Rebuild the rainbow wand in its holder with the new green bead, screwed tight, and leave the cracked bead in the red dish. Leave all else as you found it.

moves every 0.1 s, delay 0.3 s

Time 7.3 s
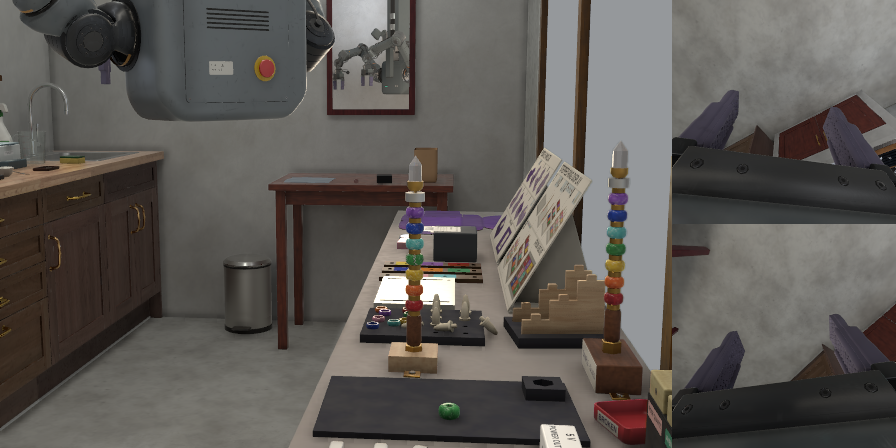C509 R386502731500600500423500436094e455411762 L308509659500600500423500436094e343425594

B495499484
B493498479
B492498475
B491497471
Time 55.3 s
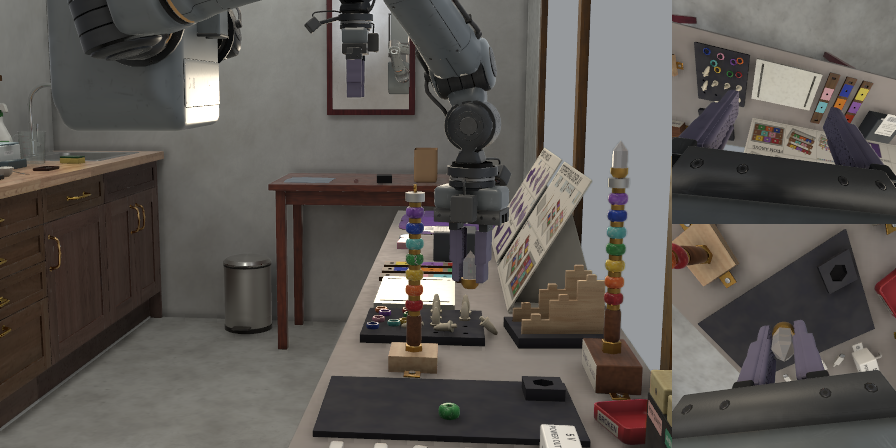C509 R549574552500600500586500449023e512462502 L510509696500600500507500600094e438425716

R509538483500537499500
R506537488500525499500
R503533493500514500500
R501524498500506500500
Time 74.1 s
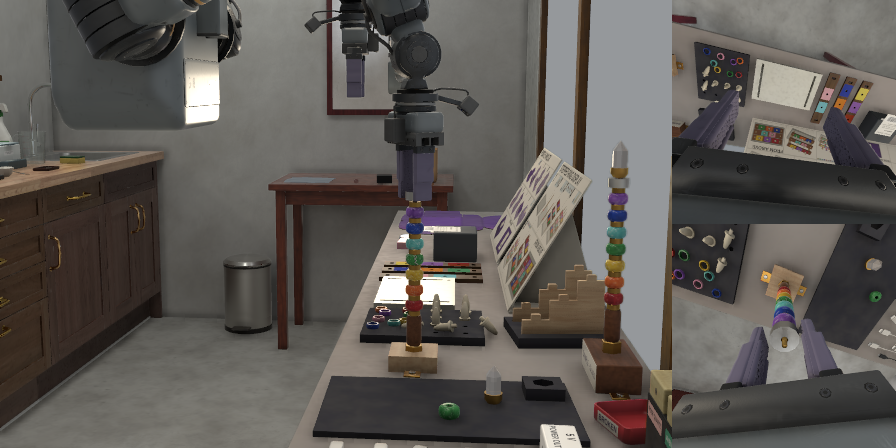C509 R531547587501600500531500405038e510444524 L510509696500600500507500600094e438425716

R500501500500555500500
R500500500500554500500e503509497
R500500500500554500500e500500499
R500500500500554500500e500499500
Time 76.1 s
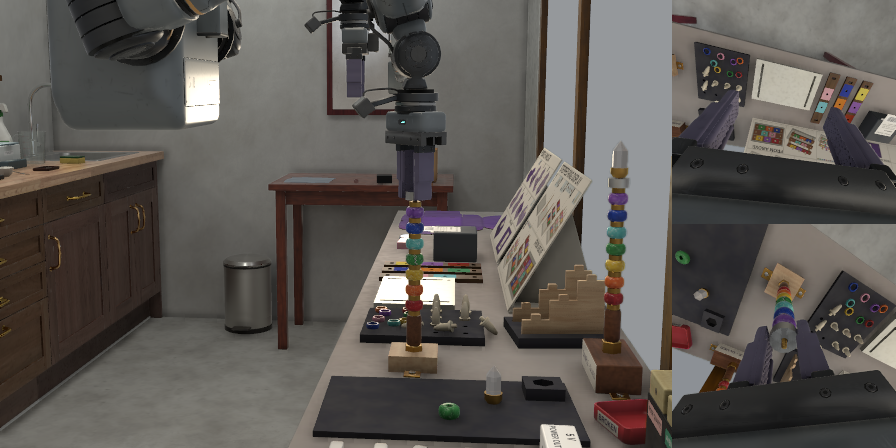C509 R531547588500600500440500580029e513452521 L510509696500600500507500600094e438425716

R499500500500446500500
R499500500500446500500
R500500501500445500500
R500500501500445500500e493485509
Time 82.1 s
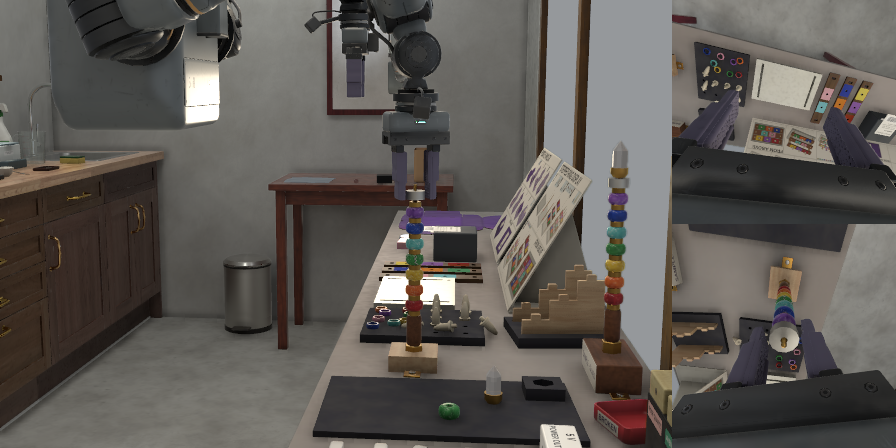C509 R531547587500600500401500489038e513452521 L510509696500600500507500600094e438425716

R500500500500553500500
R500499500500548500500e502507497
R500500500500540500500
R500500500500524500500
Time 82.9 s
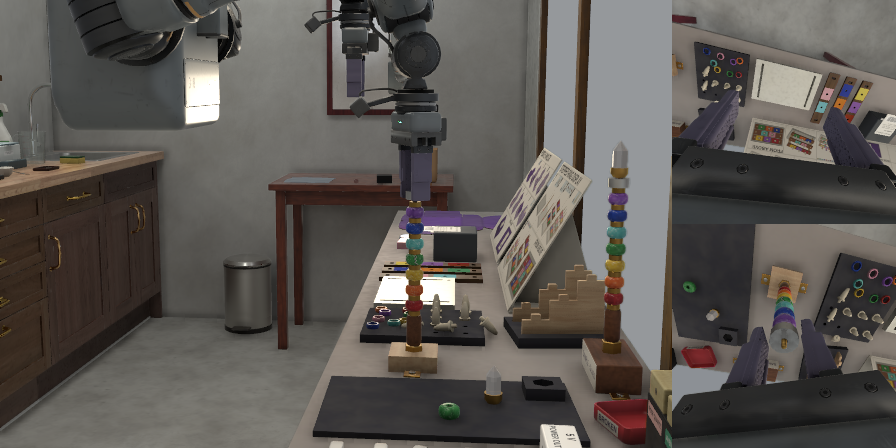C509 R531547587500600500474500597038e514455520 L510508696500600500507500600094e438425716

hold
hold
hold
hold
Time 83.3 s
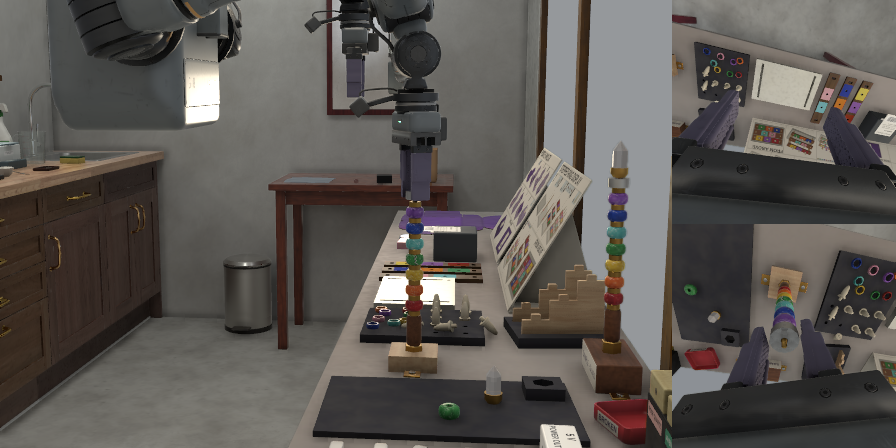C509 R531547587500600500475500597030e514455520 L510509696500600500507500600094e438425716

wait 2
R500500500500483500500
R500500500500464500500e497490502
R500500500500454500500
R500500500500449500500
R500500500500446500500e495485505
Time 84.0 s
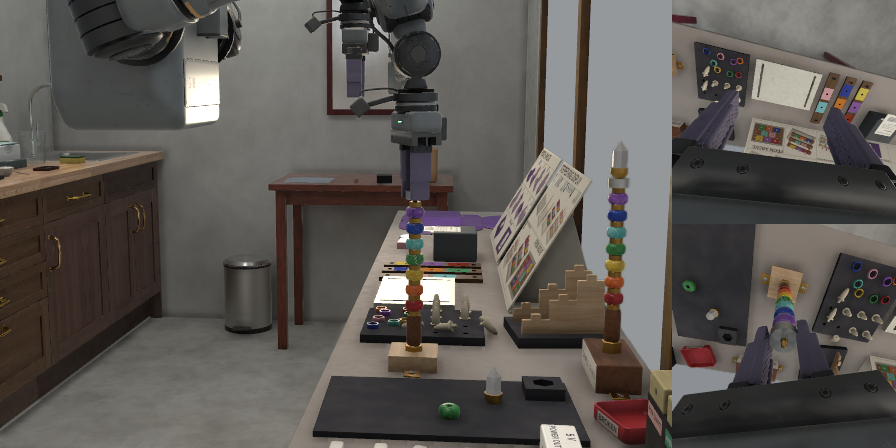C509 R531547587500600500465500594029e514454520 L510509696500600500507500600094e438425716

R500501500500446500500
R500501500500446500500
R500501500500445500500e495487507
R500501500500446500500
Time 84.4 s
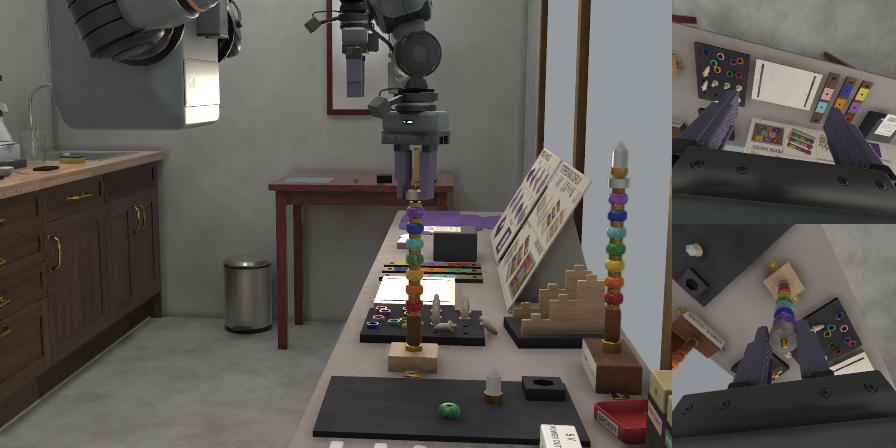C509 R532547587500600500410500543029e512449522 L510508696500600500507500600094e438425716

R500501500500446500500
R499501500500446500500e493486509
R499501500500446499500
R500501500499445499500
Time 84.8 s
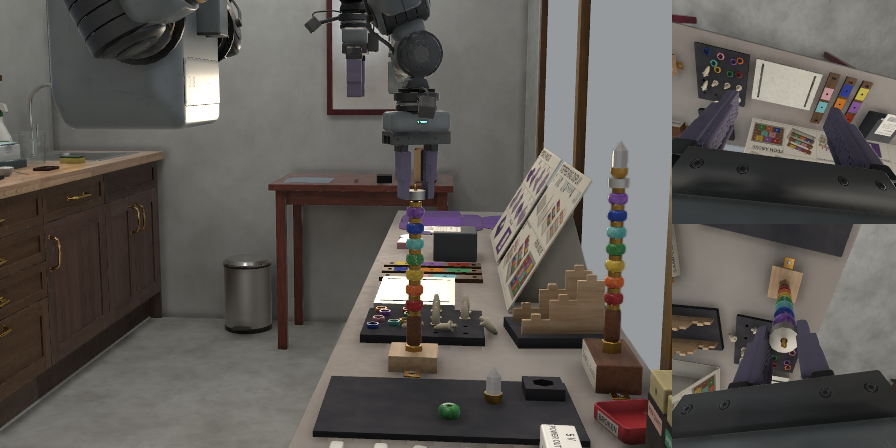C509 R532547587500600500407500462029e510443524 L510509696500600500507500600094e438425716

R500501500499445500500e492487511
R500501500500446500500
R500501499500446499500e491486512
R500501500500446499500
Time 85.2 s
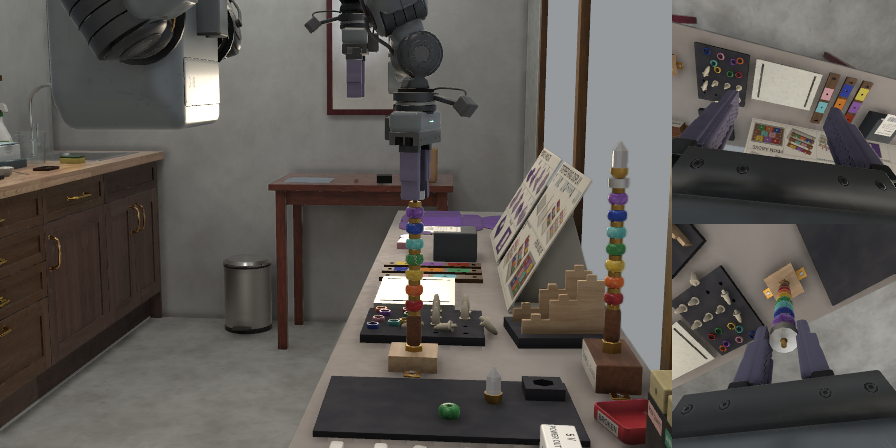C509 R531547587500600500466500406029e507437528 L510509696500600500507500600094e438425716

R500501500499446499500
R500501500499445499500e494493509
R500501500500445499500
R500501500500446499500e499499502
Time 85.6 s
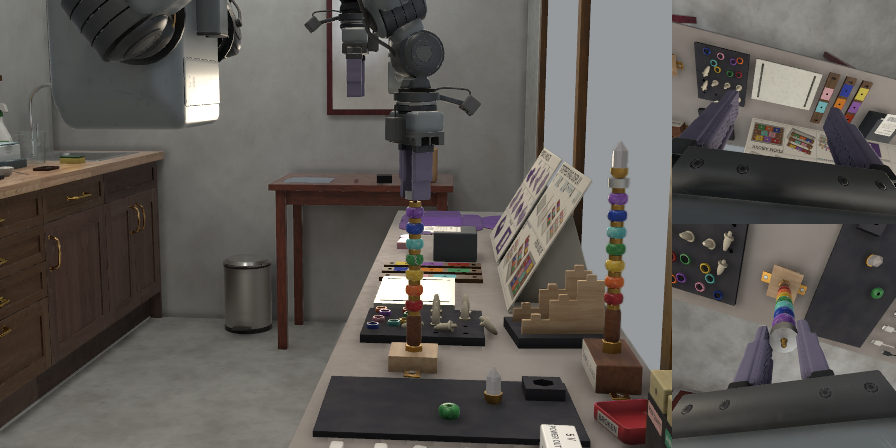C509 R531547587500600500547500412029e503431532 L510508696500600500507500600094e438425716

R500501500500446499500e500501500
R501501500500446499500e500501500
R501501500500446499500e502503498
R501501500500446499500e501501499
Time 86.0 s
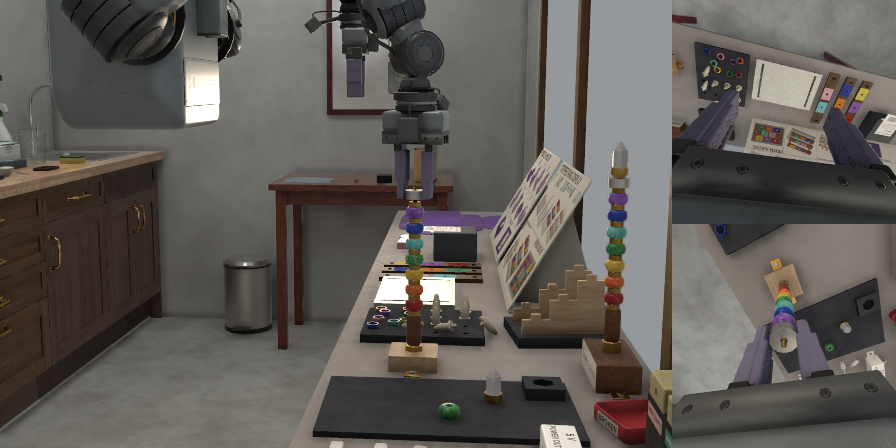C509 R531547587500600500597500476029e501428535 L510509696500600500507500600094e438425716

R500501500500446499500e500500500
R500501500500445499500
R500501500500446500500
R500501500500452500500
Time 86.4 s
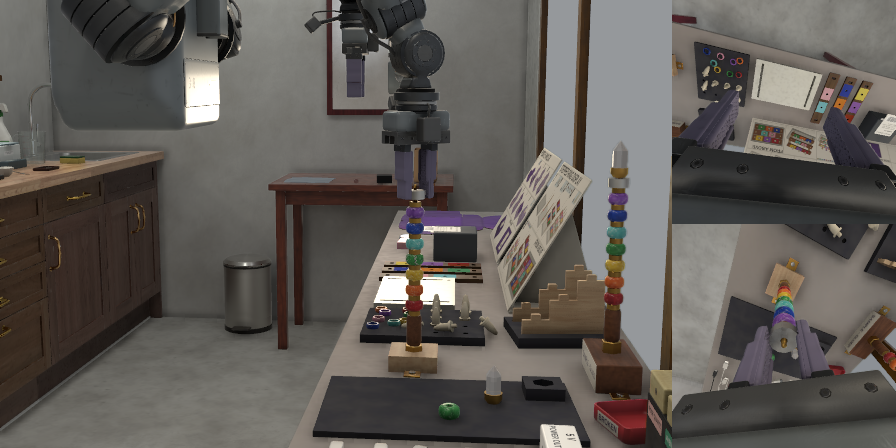C509 R531547587500600500583500556029e501429535 L510508696500600500507500600094e438425716

R500501500500460499500
R500501500500477500500
R500501500500492500500
hold
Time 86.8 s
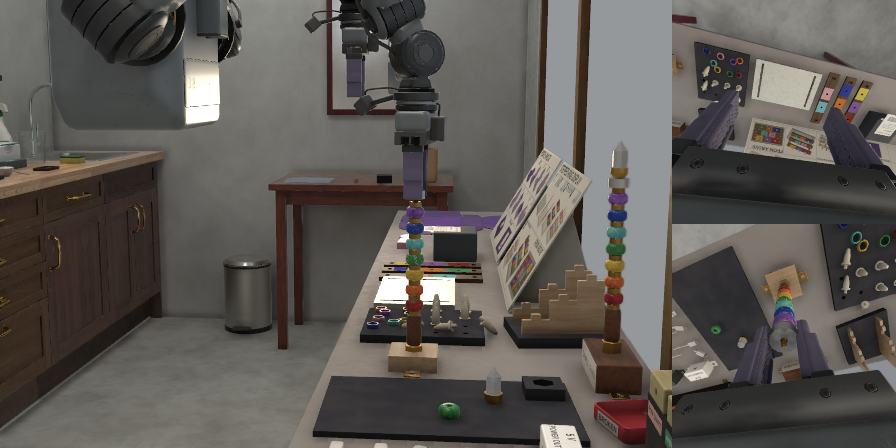C509 R531547587500600500526500597029e498426539 L510508696500600500507500600094e438425716

hold
R500501501500501500510
R500501501500501500509
hold
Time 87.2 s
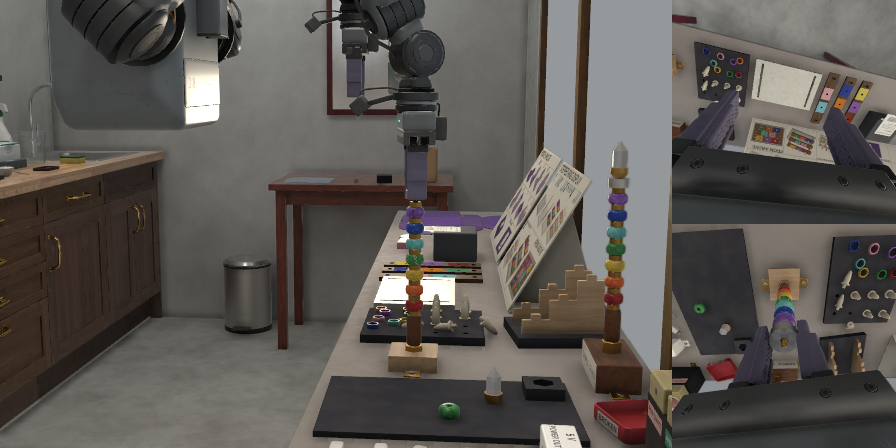C509 R531546587500600500496500600029e497425540 L510509696500600500507500600094e438425716

hold
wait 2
R500500500500503500500
R500500500500517500500
R500500500500534499500
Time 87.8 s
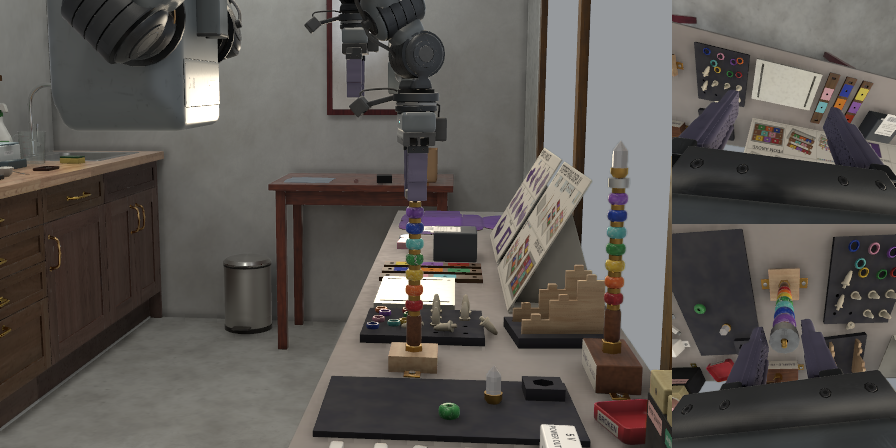C509 R531547587500600500497500600038e497425540 L510509696500600500507500600094e438425716

R500500500500545499500
R500500500501551500500
R501500500501554500500
R500500500500554500500e509510490
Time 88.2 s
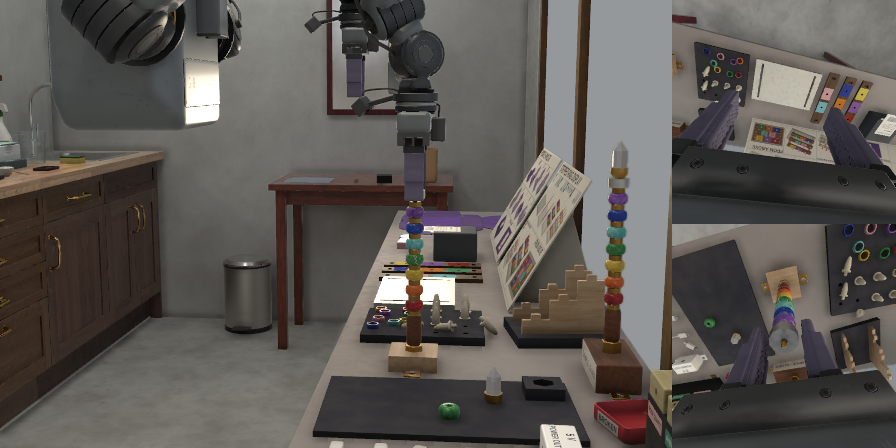C509 R531547587500600500515500599038e499427538 L510509696500600500507500600094e438425716

R500500500500554500500
R500500500500554500500
R500500500500554500500
R500500500500554500500e507512491
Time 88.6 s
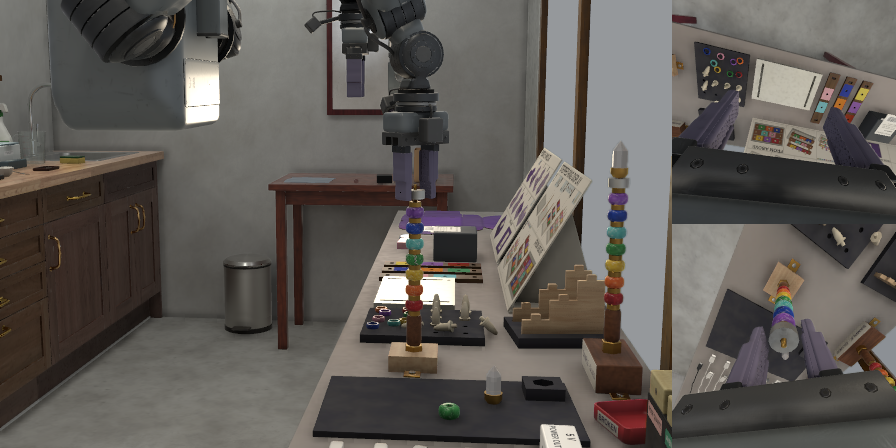C509 R531547587500600500587500550038e503431532 L510508696500600500507500600094e438425716

R500500500500554500500
R500500500500554500500
R500500500500554500500
R500500500500554500500e505512493
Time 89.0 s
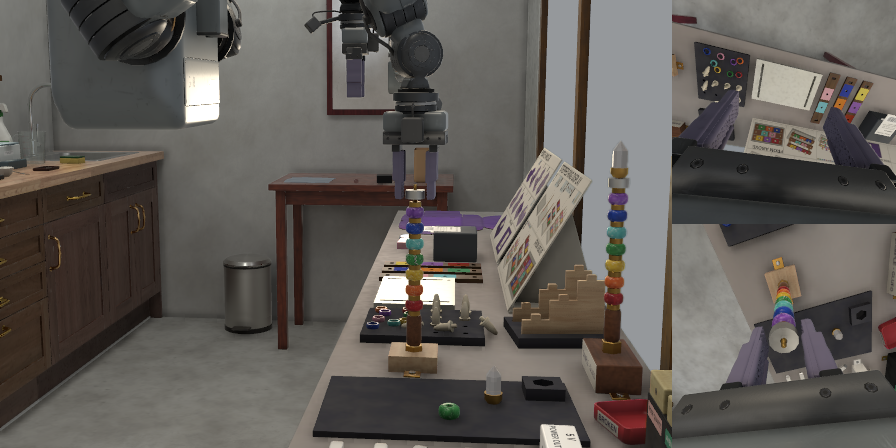C509 R531547587500600500595500469038e507437528 L510509696500600500507500600094e438425716

R500500500500555500500
R500500500500554500500
R500500500500554500500
R500500500500554500500e504511496
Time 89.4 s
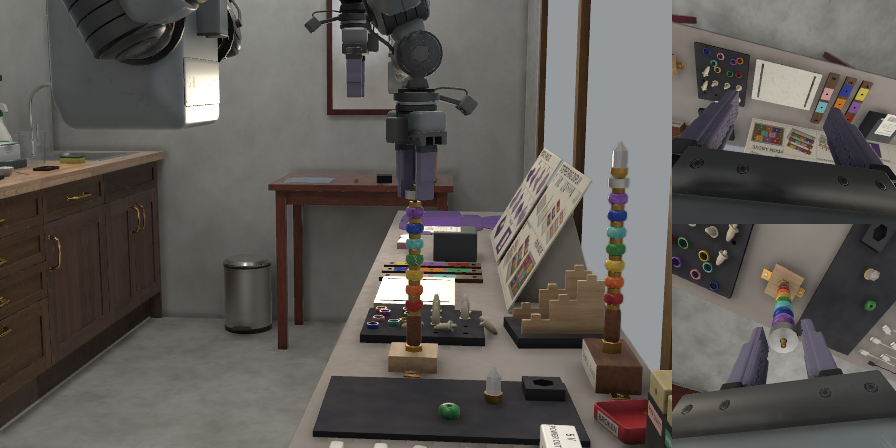C509 R532547587500600500541500409038e510443524 L510509696500600500507500600094e438425716

R500500500500554500500
R500500500500554500500
R500501500500554500500e501502500
R500500500500554500500
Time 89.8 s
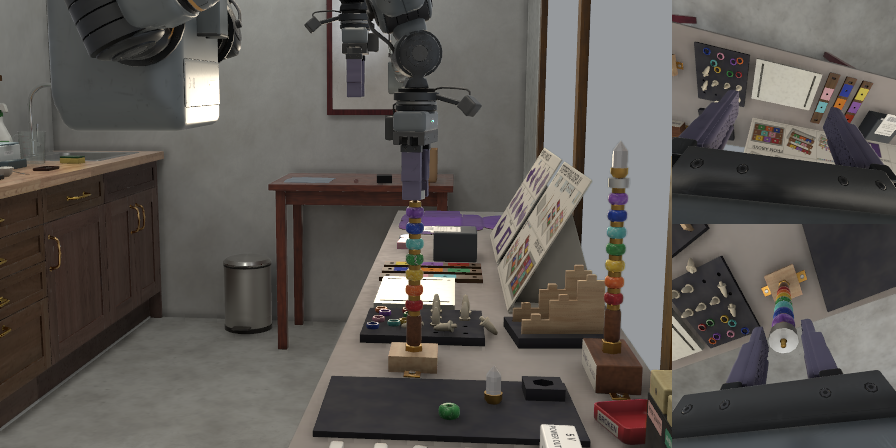C509 R531547587500600500460500409038e512449521 L510509696500600500507500600094e438425716

R500500500500555500500e500499501
R500500500500555500500e499497502
R500499501500554500500e499496502
R500500500500554500500e500499501
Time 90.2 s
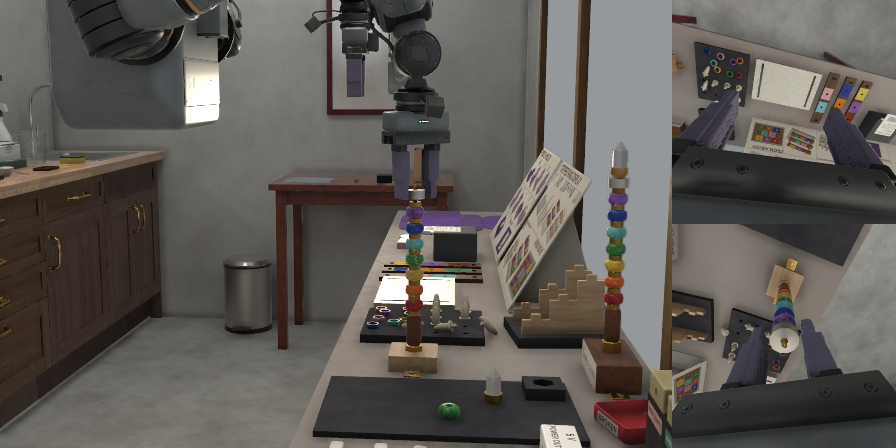C509 R531546587500600500405500468038e513452520 L510508696500600500507500600094e438425716

R500500500500554500500
R500500500500553500500e502508497
R500500500500549500500e499498500
R500500500500540500500
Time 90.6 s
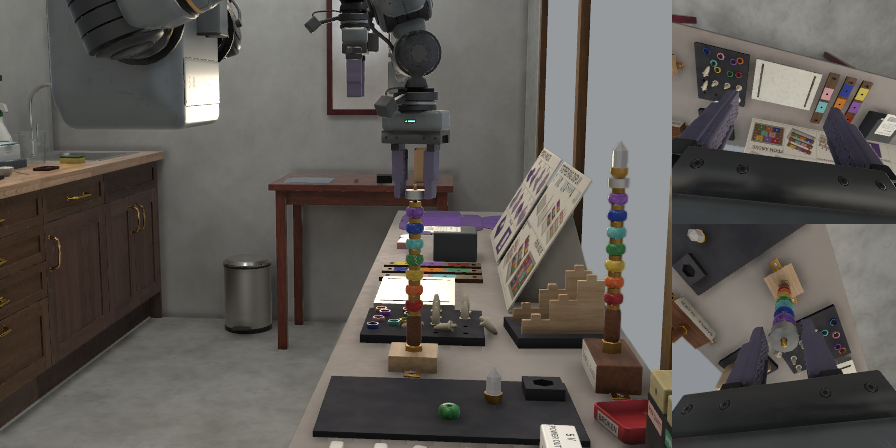C509 R532546587500600500413500550038e513451521 L510508696500600500507500600094e438425716

R500500500500523500500
hold
hold
R500500500500500500462
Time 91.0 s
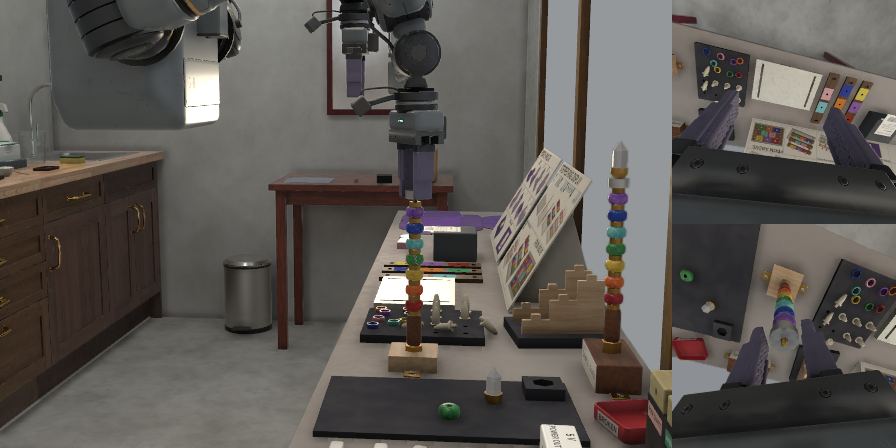C509 R531546587500600500468501595038e513453520 L510508696500600500507500600094e438425716

hold
hold
hold
hold
hold
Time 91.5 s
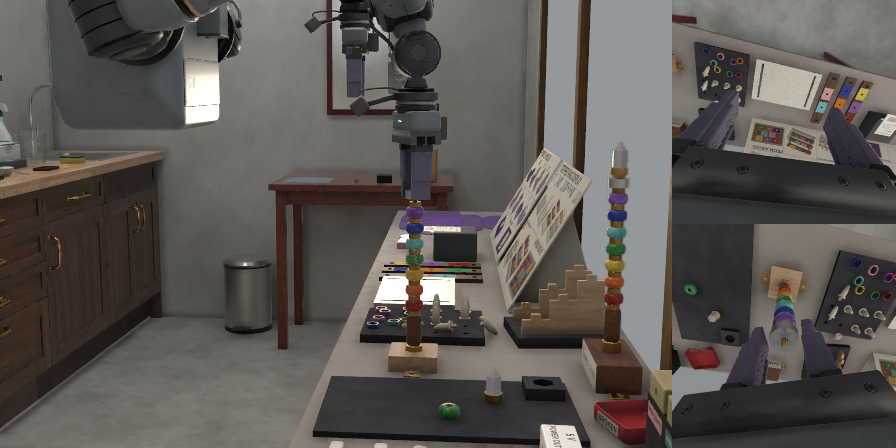C509 R531546587500600500475501597038e514454520 L510509696500600500507500600094e438425716

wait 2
R500500500500483500500e498493501
R500500500500465500500
R500500500500454500500
R500500500500448500500e495486504
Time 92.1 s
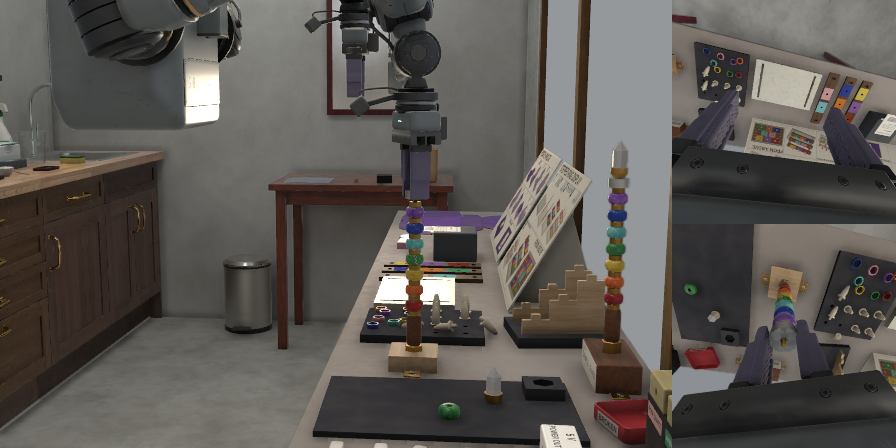C509 R531546587500600500475501597028e514454520 L510509696500600500507500600094e438425716

R500500500500446500500
R500500500500446500500
R500500500500446500500e494486506
R500500500500446500500
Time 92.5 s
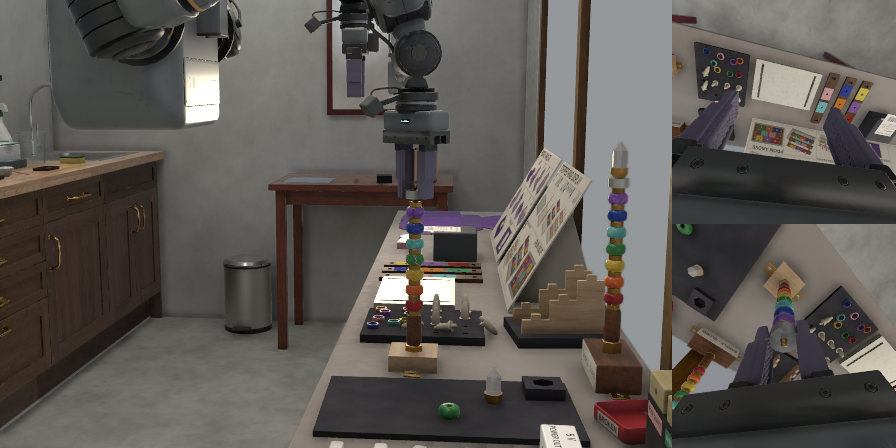C509 R532546587500600500421500561028e512448522 L510509696500600500507500600094e438425716

R500500500500446500500
R500500500500446500500e493485509
R500500500500446500500
R500500500500445500500
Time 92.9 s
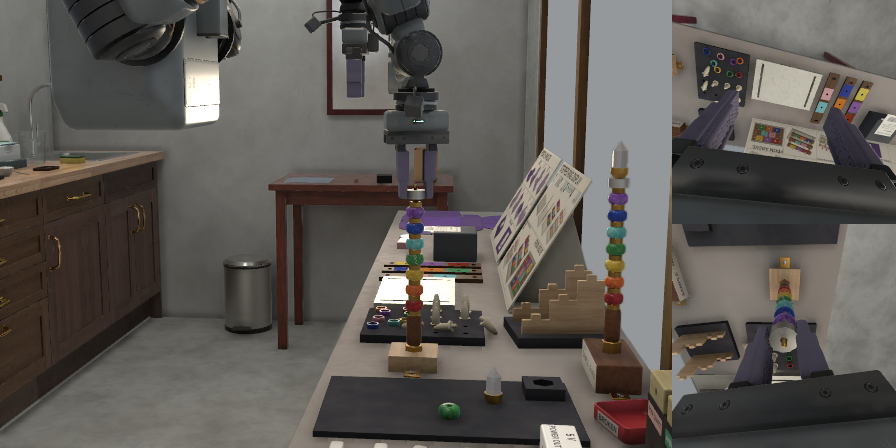C509 R532546587500600500402500482028e509443524 L510509696500600500507500600094e438425716

R500500500500446499500e492486510
R500500500500446499500
R500500500500446500500
R500500500500446500500e490488512
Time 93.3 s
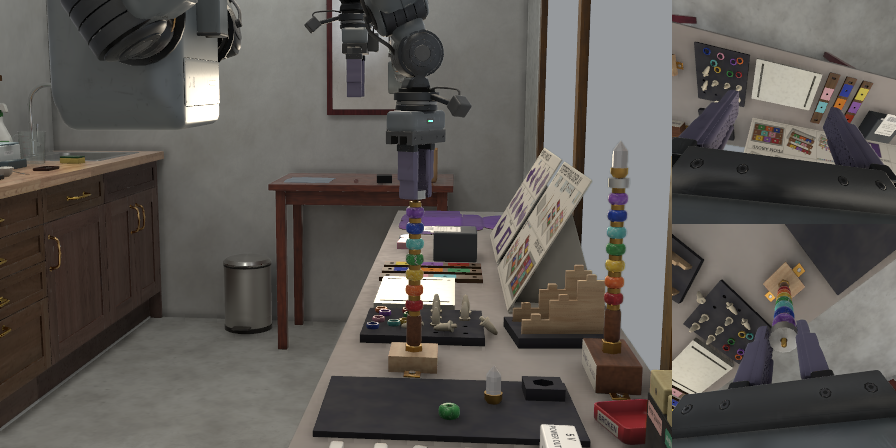C509 R532546587500600500448500415028e506437528 L510509696500600500507500600094e438425716

R500500500500446500500
R500500500499446500500e494492509
R500500500500446500500e497496505
R500500500500445500500e499499500
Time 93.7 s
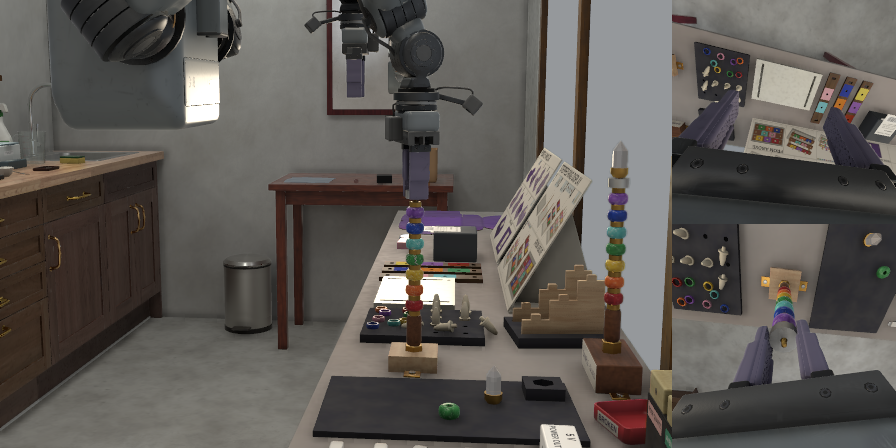C509 R532546587500600500528500404028e502431533 L510509696500600500507500600094e438425716

R500500499500446500500e499499500
R500500500500446500500e500500500
R500500500500445500500e502502498
R500500500500446500500e501501499
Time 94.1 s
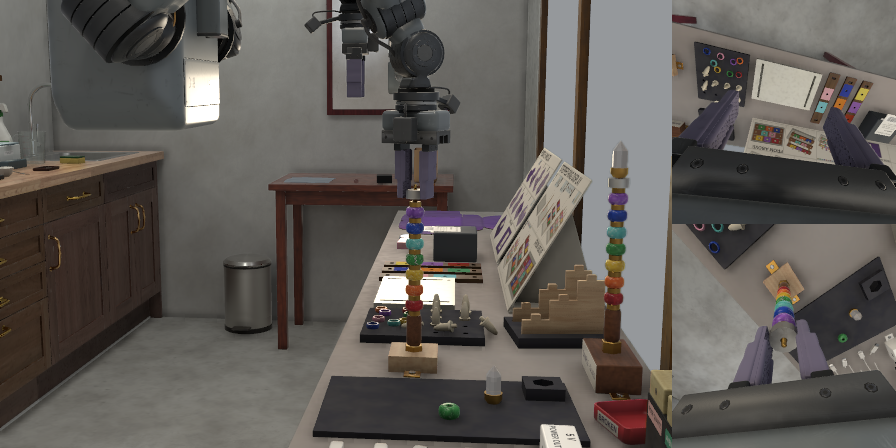C509 R531546587500600500590500457028e501429535 L510509696500600500507500600094e438425716

R500500500500446500500e500500500
R500500500500446500500e500500500
R500500500500446500500e499499502
R500500500500447500500
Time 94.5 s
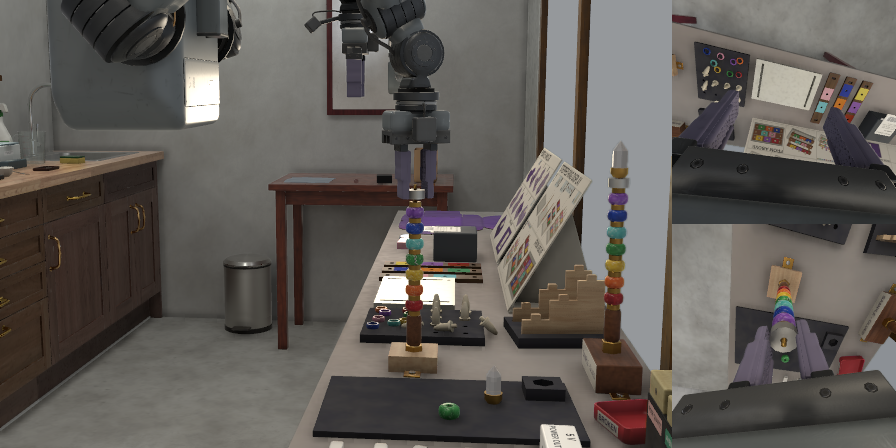C509 R531546587500600500593500537028e501429535 L510508696500600500507500600094e438425716

R500500500500452500500
R500500500500460500500
R500500500500476500500
hold
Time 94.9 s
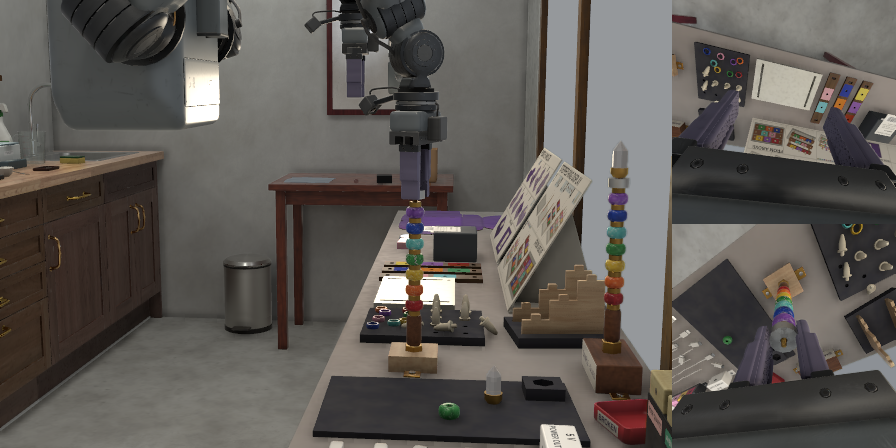C509 R531546587500600500535500594028e500427536 L510509696500600500507500600094e438425716

hold
hold
R500498500
R500495500
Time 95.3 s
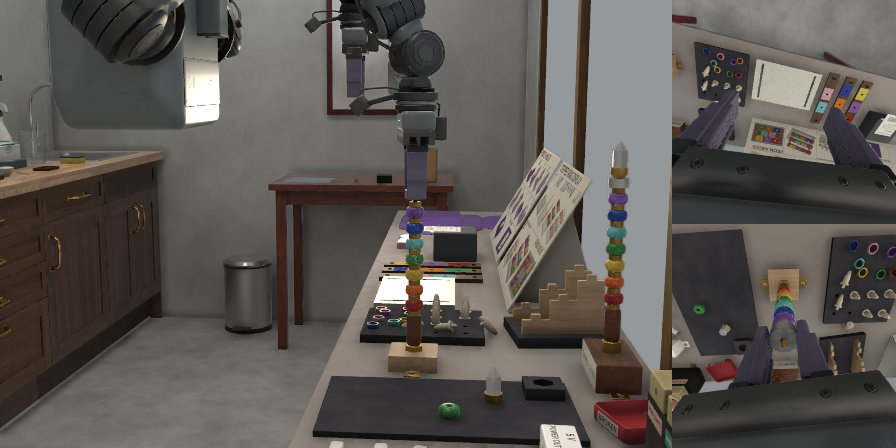C509 R531546587500600500497500600028e498425539 L510509696500600500507500600094e438425716

R500494500
R500495500
R500497500
hold
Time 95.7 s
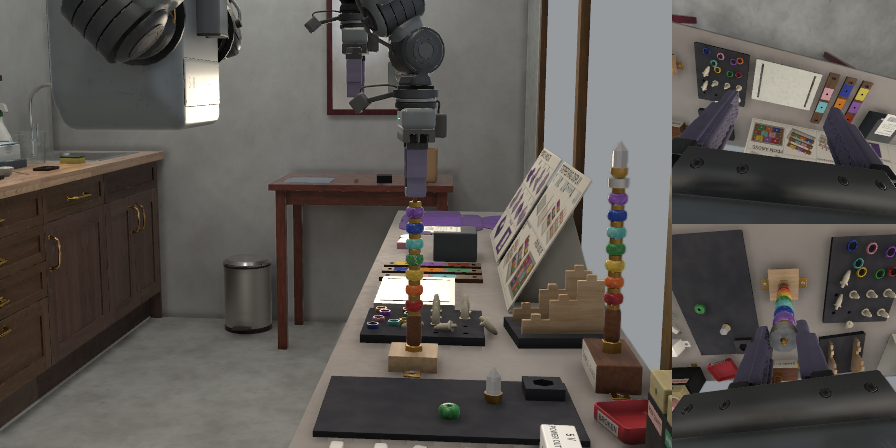C509 R531545587500600500497500600028e497425539 L510509696500600500507500600094e438425716

hold
R500493500
R501487500
R502483498499501499500
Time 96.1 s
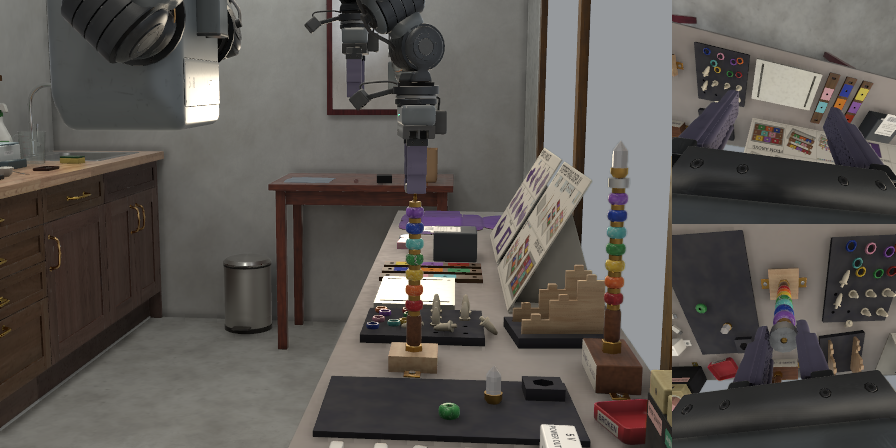C509 R531544587500600500497500600028e497424538 L510509696500600500507500600094e438425716

R502482495499503500500
R505490487500508500500
R511500477500514500500
R515510467500520500500
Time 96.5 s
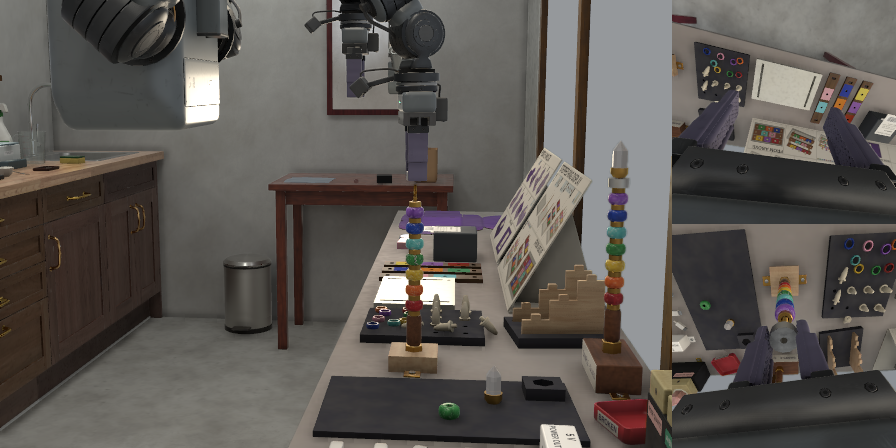C509 R532538587501600500498500600028e494422537 L510509696500600500507500600094e438425716

R518518461500525500500
R518525459500528500500e517521470
R518530462500530499500e522532462
R515538468500531499500e525545460
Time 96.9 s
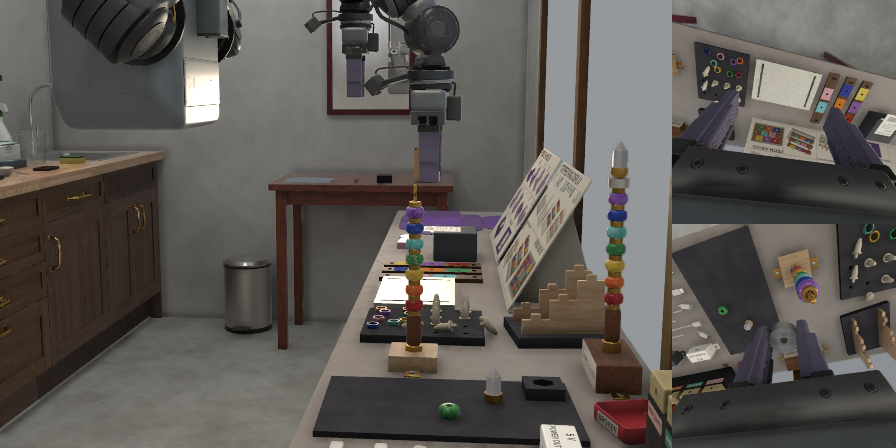C509 R537540575500600500523500597028e495422530 L510509696500600500507500600094e438425716

R511545474500532500500e524554464
R507549483500531500500e522560471
R505551492500530499500e518562477
R502553497500529499500e514559489
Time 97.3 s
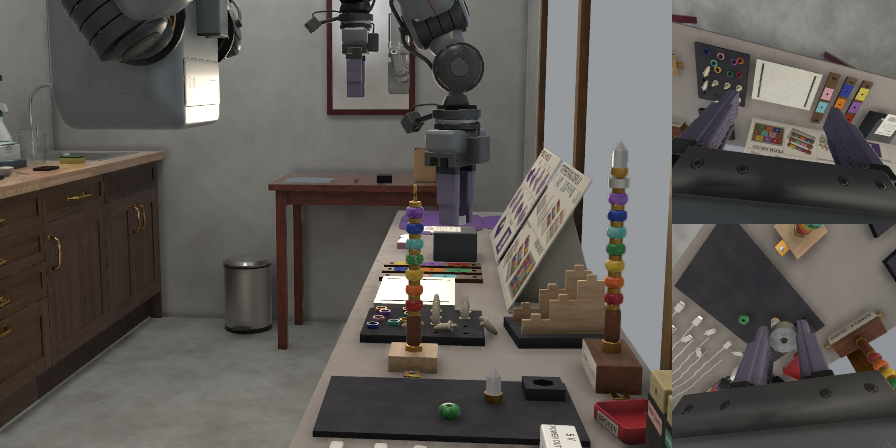C509 R544555559500600500565500576028e505436514 L510509696500600500507500600094e438425716

R500554499500528500500e510551498
R500554501500526500500
R501552502500522499500
R500547501500516499500
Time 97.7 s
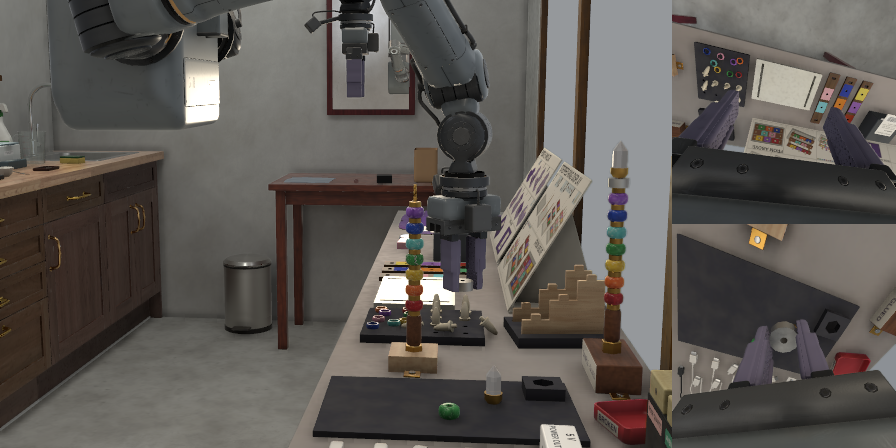C509 R546579555500600499592500538028e513463505 L510509696500600500507500600094e438425716

R500540500501509499500
R500528500501504499500
R500516500
R501507500
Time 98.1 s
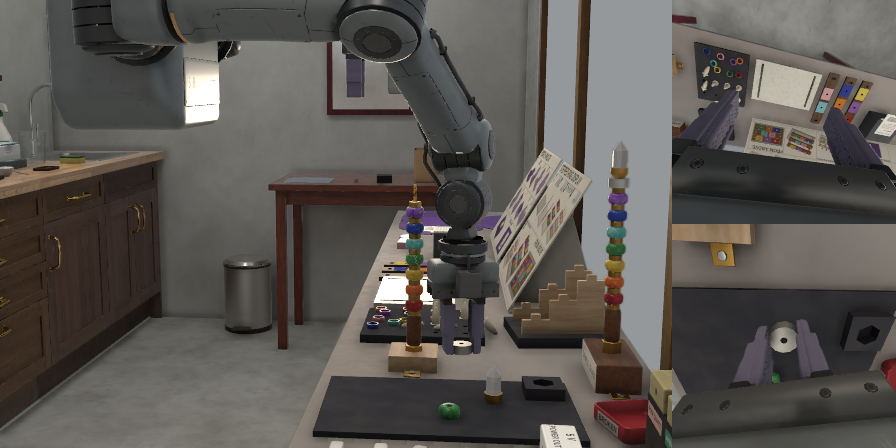C509 R546601556500600499600500509028e516482508 L510509696500600500507500600094e438425716

hold
hold
hold
hold
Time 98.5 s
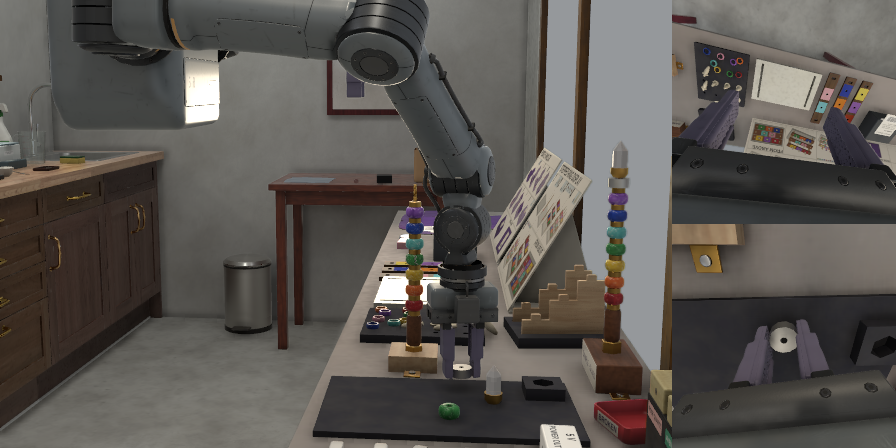C509 R546608556501600500600499507028e515488509 L510509696500600500507500600094e438425716

R500503500
R500507500500500501500e500509502
R500509500e499512501
R500509500500500500513e498511499
R500505500e499508499
Re500502500
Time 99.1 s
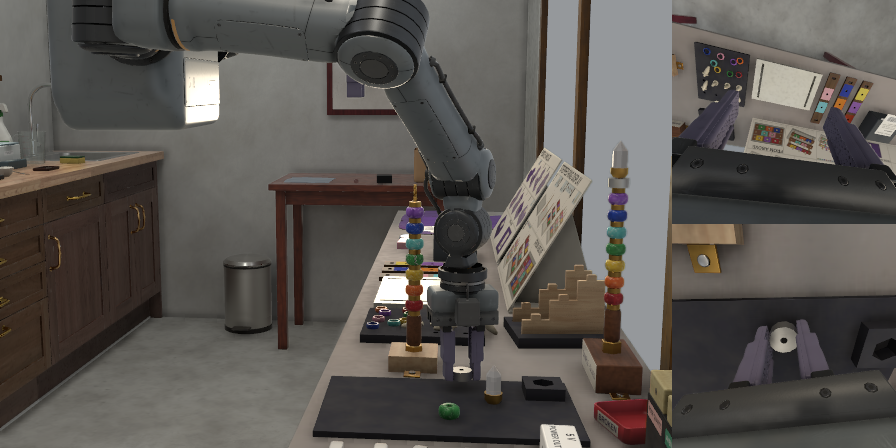C509 R546609556500600500600500507028e515490509 L510509696500600500507500600094e438425716

hold
hold
hold
R500495500
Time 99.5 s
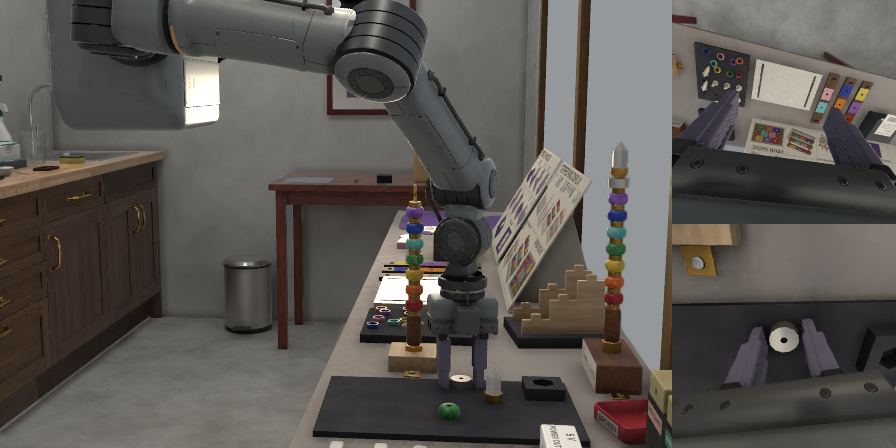C509 R546612556500600500600500507041e515493509 L510509696500600500507500600094e438425716

R499487500
R496477503503504500500
R491469508507509500500
R485465513512514500500
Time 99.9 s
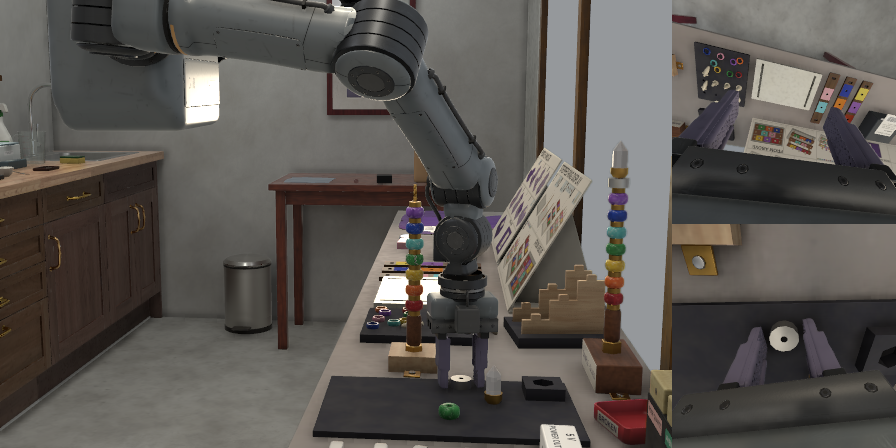C509 R546611556500600500600500507041e515493509 L510509696500600500507500600094e438425716

R480466518516519499500
R479468519518521497500
R479470520518522496500
R479470520518522495500
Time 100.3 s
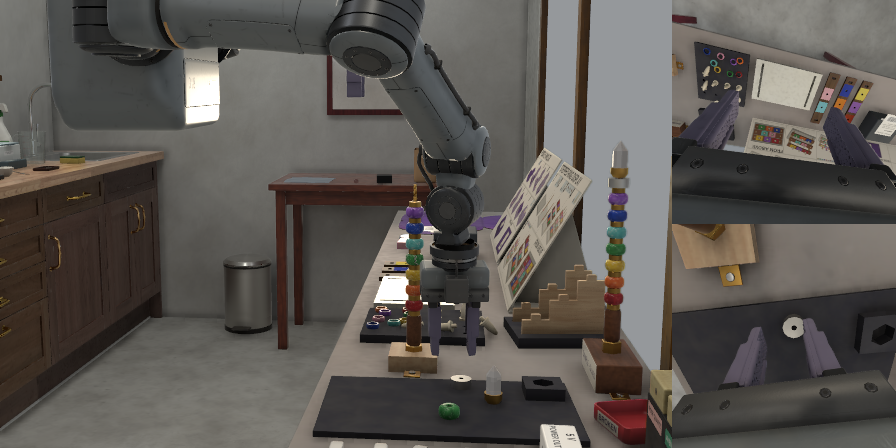C509 R542598559501599510600499494041e512486498 L510508696500600500507500600094e438425716

R480470520517522493500
R481470518516522491500
R482470518516521490500
R485470519514520489500
